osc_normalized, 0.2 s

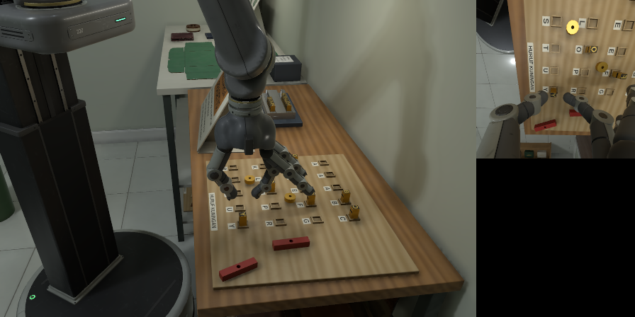R 570 -57 911, 0 0 -100, 84 54 0, 28, tips 0 -27 176, 30 124 157, 0 25 178, -30 125 157. Base. Camera 842 -622 1372, -38 76 -53, 89 45 0

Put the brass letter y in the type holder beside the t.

[0.018, -0.078, -0.078, 0.000, 0.000, 0.000, 0.63, 0.000, 0.000, 0.000, 0.000, 0.000, 0.000, 0.000, 0.000, 0.000, 0.000, 0.000, 0.000, 0.000, 0.000, 0.000]
